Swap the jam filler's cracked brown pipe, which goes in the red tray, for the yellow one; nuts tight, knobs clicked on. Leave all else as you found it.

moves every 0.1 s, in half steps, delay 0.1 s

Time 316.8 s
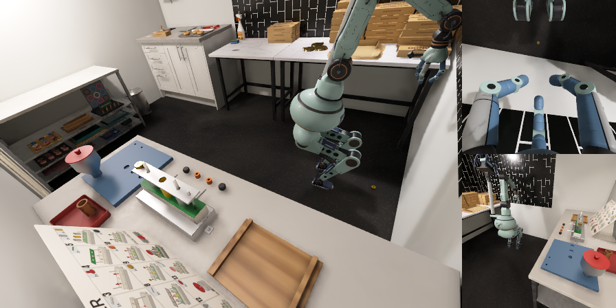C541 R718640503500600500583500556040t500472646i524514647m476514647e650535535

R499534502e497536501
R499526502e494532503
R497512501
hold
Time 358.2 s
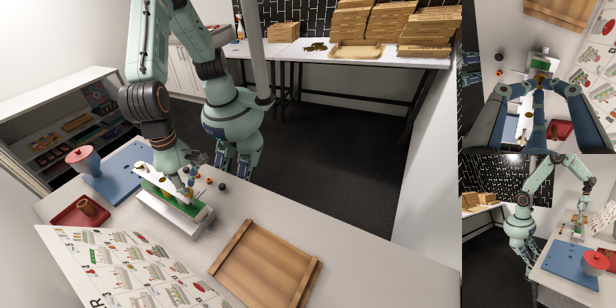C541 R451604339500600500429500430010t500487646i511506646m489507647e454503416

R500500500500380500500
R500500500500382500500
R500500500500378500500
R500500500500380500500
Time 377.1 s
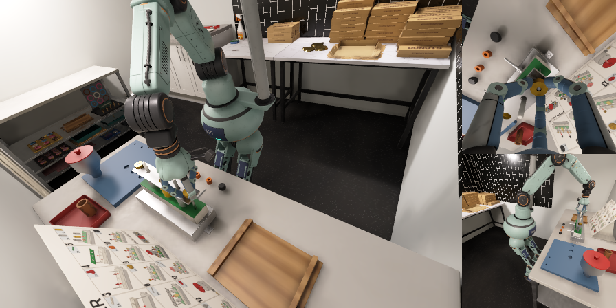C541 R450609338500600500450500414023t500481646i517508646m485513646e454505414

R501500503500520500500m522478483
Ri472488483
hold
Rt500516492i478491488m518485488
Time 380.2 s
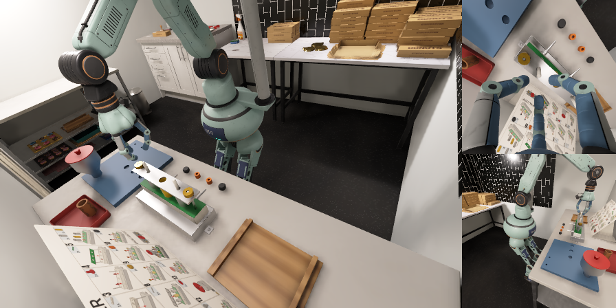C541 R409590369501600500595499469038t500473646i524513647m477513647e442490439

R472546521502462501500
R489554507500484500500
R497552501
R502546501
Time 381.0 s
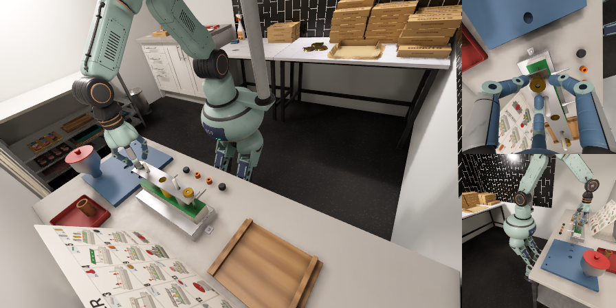C541 R401608374500600500600500504038t500473646i524513647m477513647e437494434

Rt500505500i495498500m504498500
Rt500505500i495497500m505497500
Rt500499500i495497500
Rt500499500i495497500m502499500
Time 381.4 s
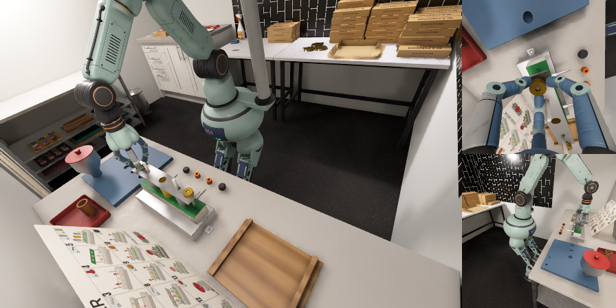C541 R401609374500600500600500504028t500478647i519511647m481511647e436495434

Rt500505498i495497497m505497497
Rt500514494i485491491m516491491
Rt500518492i481489487m520489488
Rt500516493i481489489
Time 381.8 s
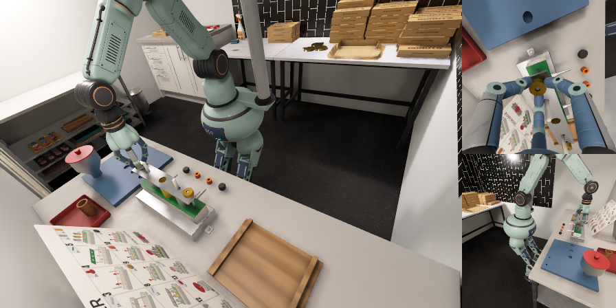C541 R401609374500600500600500504023t500479646i516509646m483510646e436495434

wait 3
R501498498500536500500
R501498498502572501500
R500498500502586501500
R500498500500588500500i480491489m517487490
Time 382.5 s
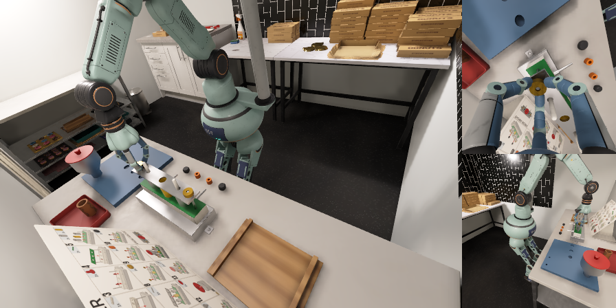C541 R401609374500600500597500477023t500480646i516508646m484511646e436495434

R500498500500588500500
R499498502500588500500
R499498502500588500500
R499498502500582500500t500517492i478490487m518485488
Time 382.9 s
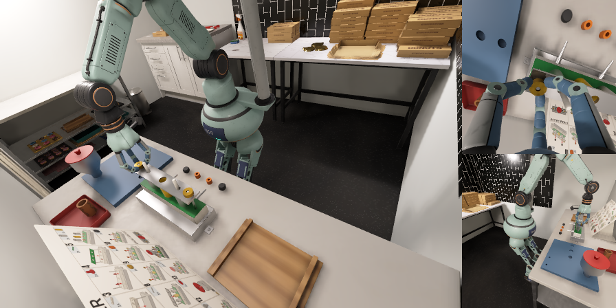C541 R401609374500600500563500422022t500480646i516509646m484512646e436495433

R499498502500550500500t500519491i476488485m521483486
R499498502500518500500t500520490i473487483m522481484
Rt500521489i473487482m523481483
Rm522481484
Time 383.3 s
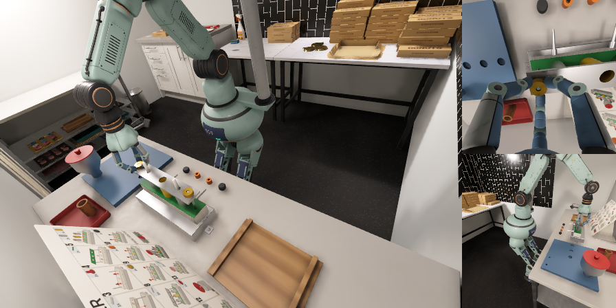C541 R401609374500600500528500404022t500481646i516509646m485512646e436495433

Rt500516493i479490488m518486489
Rt500505498i492496497m506495497
Rt500499500i501500500m499500500
Rt500497500i502501500m497501500
Rt500495500i503502500m496502500
hold
Rt500498500
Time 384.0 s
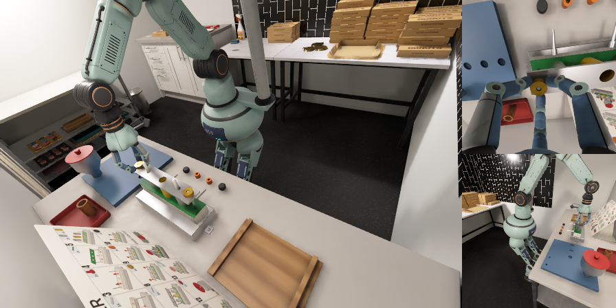C541 R401609374500600500528500404029t500477646i519511647m482514646e436495434

Ri502502500m498500500
R500500500500494500500m498499500
R502500501500462500500t500499500m498499500
R502500501500430500500m498499500
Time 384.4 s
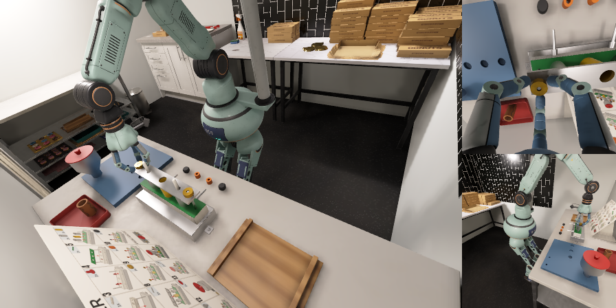C541 R401609374500600500530500404033t500475646i521512647m480514646e436495434

R502500501500414500500
R500500500500414500500
R500500500500414500500
R500500500500412500500
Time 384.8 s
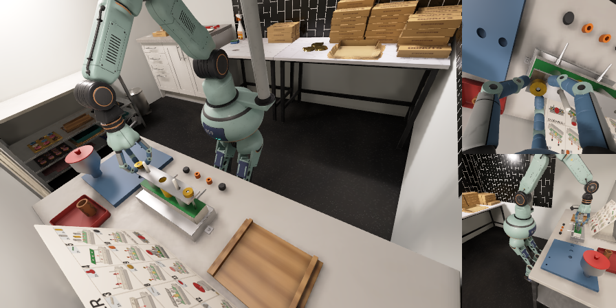C541 R401609374500600500577500437035t500474646i522513647m478513646e436495434

R500500500500410500500
R500500500500418500500t500504500i495497499m504497500
R500500500500450500500
R500500500500484500500t500504500
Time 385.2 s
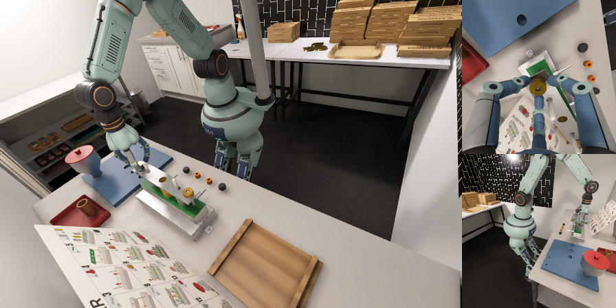C541 R401609374500600500600500497034t500475646i521512647m478513646e436495434

Rt500499500i496497500m504497500
Rt500499500i496498500m500500499
Ri496498500
Rt500506498i495497497m507496497
Rt500513495i487493492m515491493
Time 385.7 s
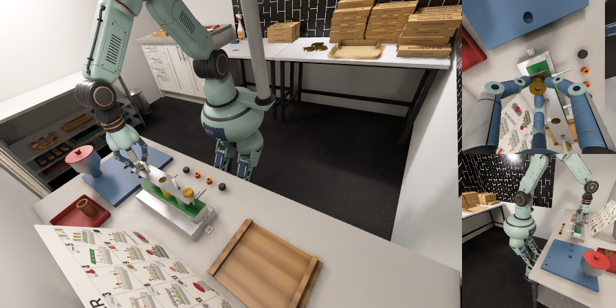C541 R401609374500600500600500504026t500477647i515509647m481511646e437495434

Rt500511496i489493493m514492494
Rt500512495i486492492m515491492
Rt500513494i484491490m517490491
Rt500515494i482490490m519489490
Rt500514494
R500500500500506500500
R500500500500536500500
R500500500500570500500
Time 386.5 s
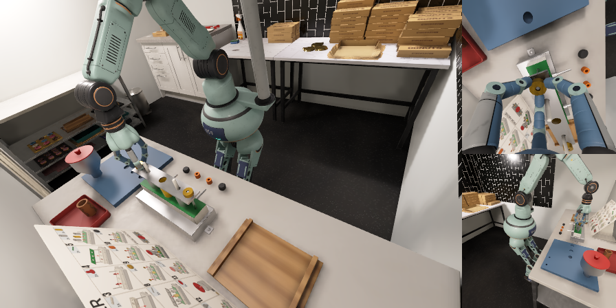C541 R401609374500600500600500502023t500479646i515509646m483511646e436495434

R500500500500584500500i481492489m517487490
R500498500500586500500i480494490m516485490
R498498499500590500500i479498490m514483490
R498498499500590500500t500515493i476497488m516480488
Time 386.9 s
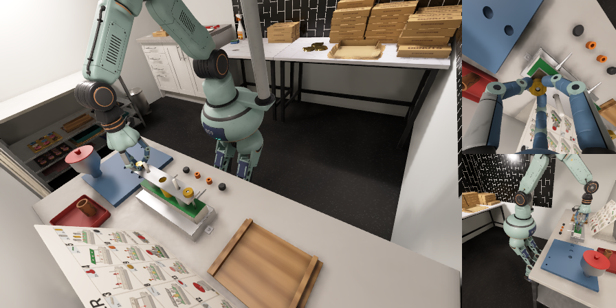C541 R401609374500600500585500448022t500480646i517504645m486514645e436495434

R497498501500588500500t500517492i473496486m518478486
R497498501500582500500t500519491i471495484m520477484
R497498501500554500500i470496483m519476483
Ri470497483m518475483
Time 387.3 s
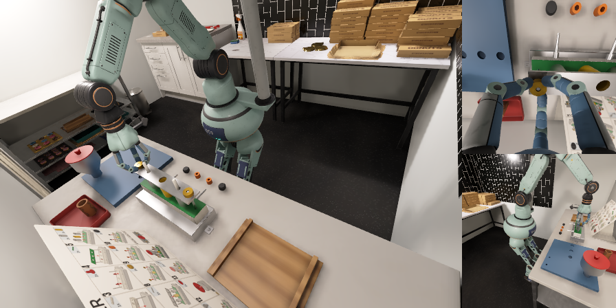C541 R401609374500600500543500410022t500481646i517504645m486515645e436495433

Rt501517491i470498484m518473484
Ri469499483
Rt501513493i476496487m517480487
Rt500505498i492499497m505493497
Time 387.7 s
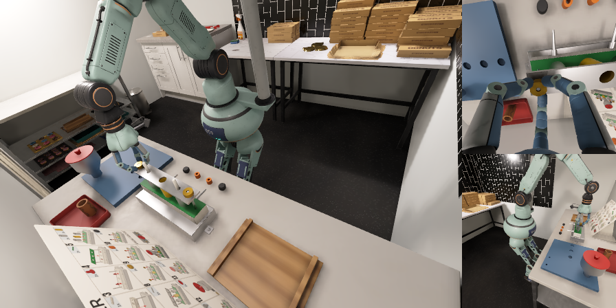C541 R401609374500600500529500404021t500481646i517504645m487515645e436495433

Rt500499500i501500500m499500500
Rt500497500i502502500m497501500
Rt500495500i503503500m495502500
R500500500t500492500i506508500m491501500
Rt500495501i507509500m492498501
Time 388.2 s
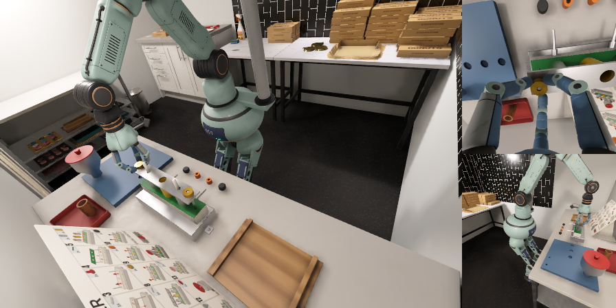C541 R401609374500600500528500404028t500478646i520505646m485517646e436495434

Ri504507501
R500498500i501504501
R500484500t500499500i499501500m499499500
R500468500m499499500
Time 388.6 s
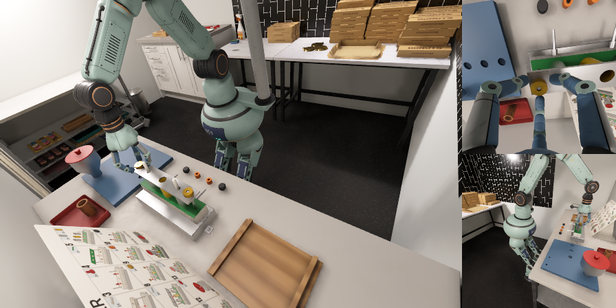C541 R401609374500600500528500404040t500473647i526514647m477515646e436495434

R500452500i499500500
R500442500
R507434500
R518432501
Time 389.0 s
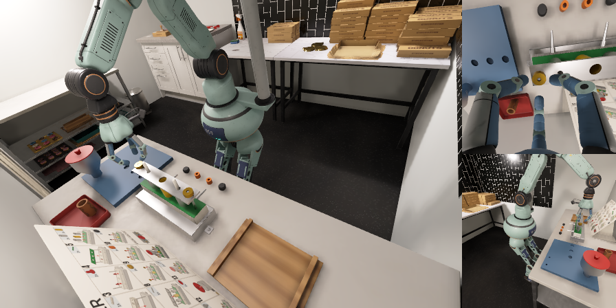C541 R401599374500600500528500404040t500472646i525514647m476514646e439492438

R548466505500496500500
R580502509500494500500t500504500i496498500m503498500
R597524512500492500500t500505499i493496498m506496498
R599528513500492500500t500504500i497498500m503498500
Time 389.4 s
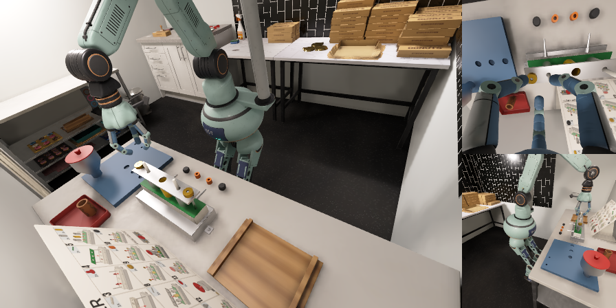C541 R411592375500600500531500405039t500472646i524514647m476514646e445488443

R595528511501492498500t500507498i491495497m509495497
R593530510501492498500t500499501i500500501m499501501
R592536512501492498500t500499501i502501501m498501501
R588542511498492499500
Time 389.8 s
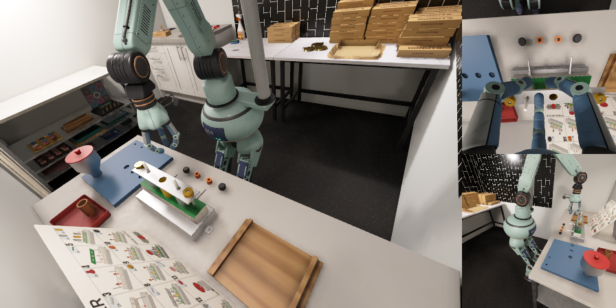C541 R432598378499600500536501407024t500479645i517509645m483510645e451485446

R577556510498494499500
R567572508501496498500
R545584505
R528592504499498497500
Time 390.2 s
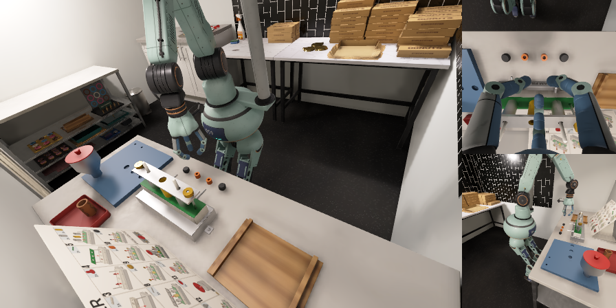C541 R449610380499600500541501409032t500476647i521512647m479512646e454487441

R512590503
R505580503
R502562501
R500538500
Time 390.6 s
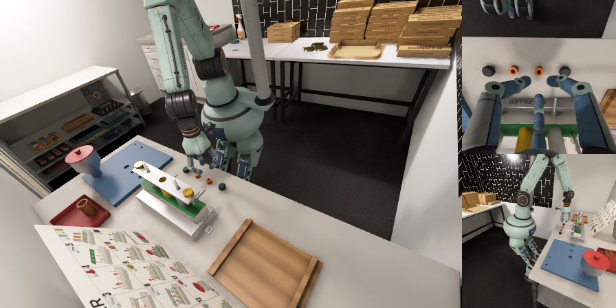C541 R453630380500600500541500409032t500476647i521512647m479512646e453494427

R499518502
hold
R500500500
hold
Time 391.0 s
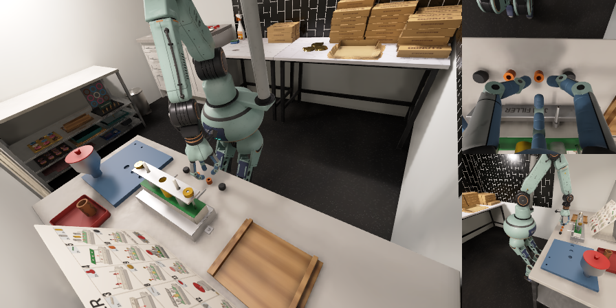C541 R453635381500600500541500409032t500476647i521512647m479512646e453497423

hold
hold
R500512500
R500526500
R500536500
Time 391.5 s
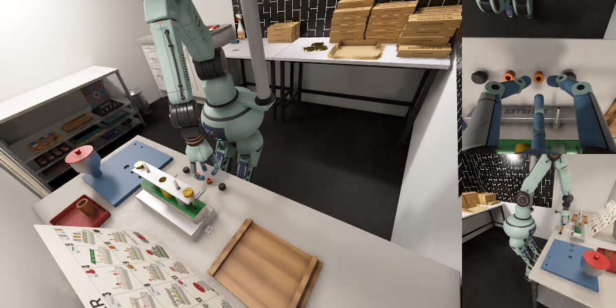C541 R453637381500600500541500409032t500476647i521512647m479512646e453498422

R500540500
R502536501
R502526501
R500514500
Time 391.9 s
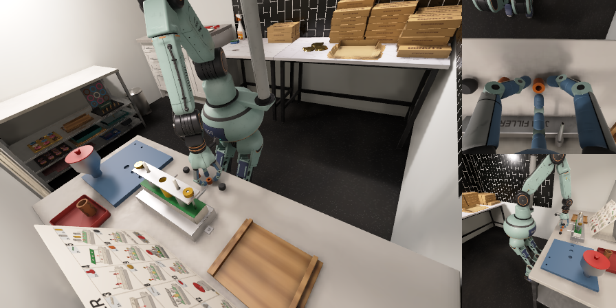C541 R453644380500600500541500409032t500476647i521512647m479512646e452503416

hold
hold
Rt500506500i495498500m504498500
hold
Rt500506500i495497500m504498500
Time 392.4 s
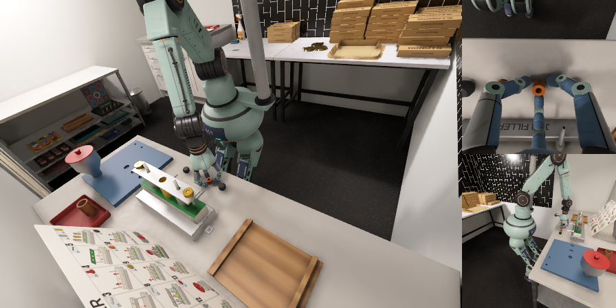C541 R453646380500600500541500409030t500477647i520511647m480512647e452504415

Rt500506500i495497500m504497500
Rt500505500i495497500m504497500
Ri495497500m502499500
Rt500504498i496497498m504498498
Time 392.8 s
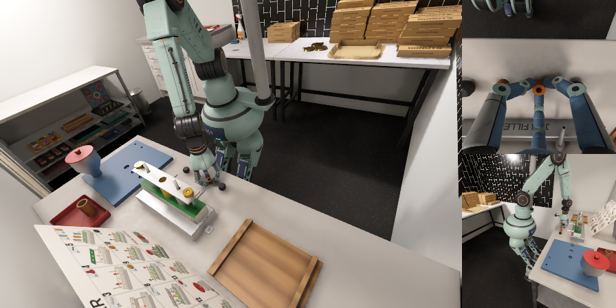C541 R453646380500600500541500409019t500484647i515509647m484509647e452504415

Rt500508496i491494494m510494495
Rt500510494i487492491m513492492
Rt500508496i490494494m511494494
hold
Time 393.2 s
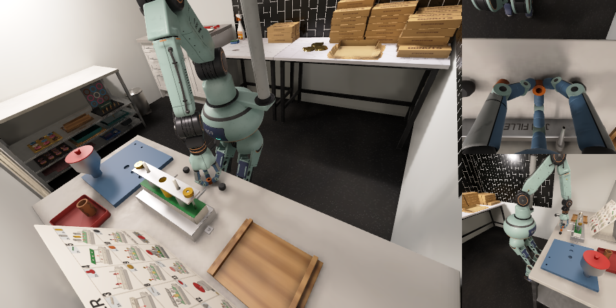C541 R453646380500600500541500409016t500485647i513508646m484509647e452504415

Ri491495495m510495495
hold
hold
R500482500
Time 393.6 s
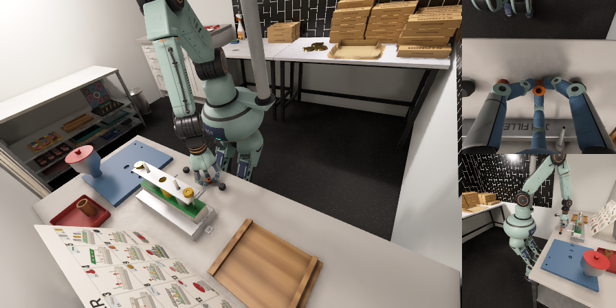C541 R453646380500600500541500409016t500485646i513508646m485509646e452504415

R500462500
R500440500
R500420500
R499402497t500508496i490494495m511494495
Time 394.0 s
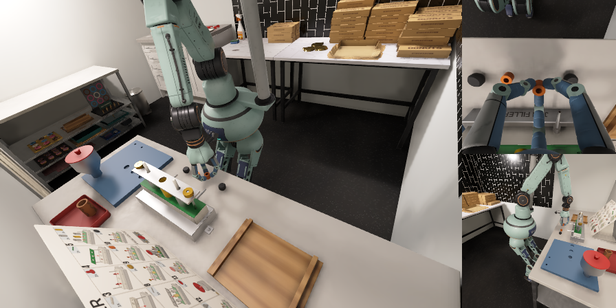C541 R453636380500600500541500409016t500485646i513508646m485509646e452499421

R499396497t500510495i489493494m512493493
R496394486502500501500t500511495i488492493m514492493
R492400474502498501500i487492492m514492492
R485406454500490500500
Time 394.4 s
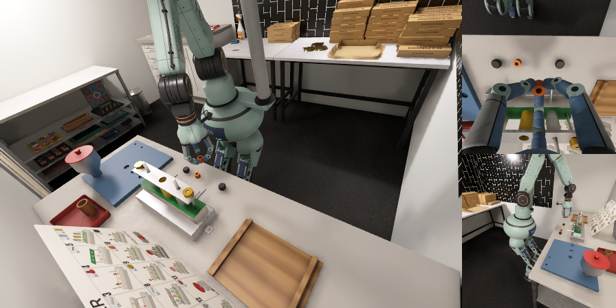C541 R453613379500600500541500409016t500486646i513508646m485509646e454489437

R477416436500480500500i487492493
R470430420502474501500
R469444410502472501500
R469454410500474500500
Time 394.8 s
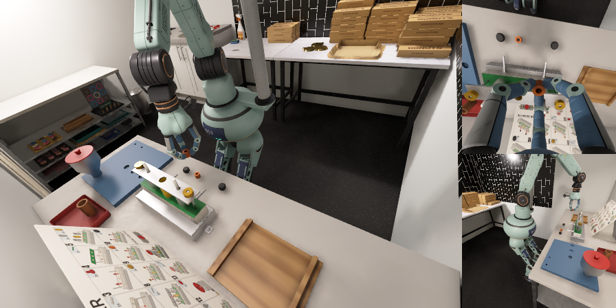C541 R448595364500600500555500416016t500485646i513508646m485509646e454488439

R469458418500476500500
R474474432500480500500
R482494451498486499500
R491514472497492501500
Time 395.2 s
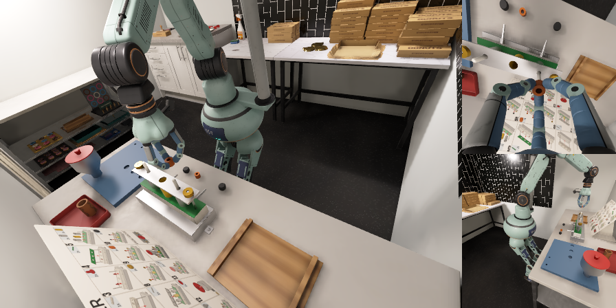C541 R442588349500600501567501426016t500485646i513508646m485509646e452494428

R495524488
R499518497
R500508500500500500500
hold
